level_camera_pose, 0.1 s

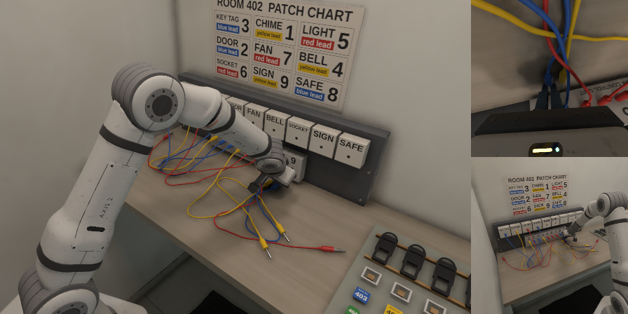R 155 590 797, 27 80 54, -77 -16 62, 5. Camera 608, 1 53 85, 100 -2 0
R539647449527580554423484562005

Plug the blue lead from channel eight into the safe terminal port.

R540648448527580554423484562000
